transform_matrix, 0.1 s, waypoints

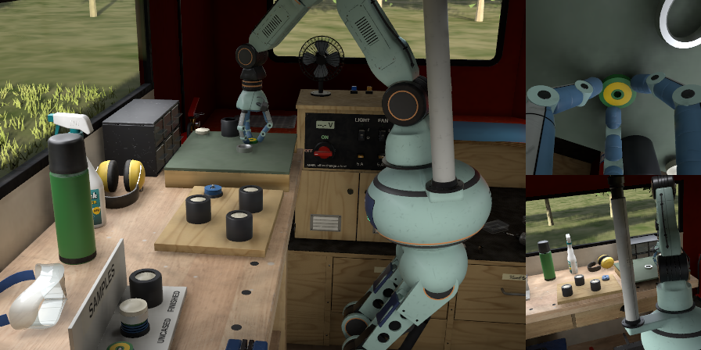R 413 -171 75, -1 0 -100, 100 -1 -1, 33, tips 0 -21 146, 24 14 146, -20 12 146. Base. Camera 184 1693 609, 10 -94 -33, -99 -11 0
matrix: 0.009 1.000 -0.007 0.413 1.000 -0.009 0.000 -0.171 0.000 -0.007 -1.000 0.075; gripper: 0.033; thumb: 0.000 -0.021 0.146; index: 0.024 0.014 0.146; middle: -0.020 0.012 0.146
base: 0.000 0.000 0.000

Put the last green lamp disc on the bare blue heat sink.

matrix: 0.012 1.000 -0.002 0.415 1.000 -0.012 -0.001 -0.157 -0.001 -0.002 -1.000 0.107; gripper: 0.018; thumb: 0.000 -0.016 0.144; index: 0.018 0.010 0.144; middle: -0.015 0.009 0.144
base: 0.000 0.000 0.001
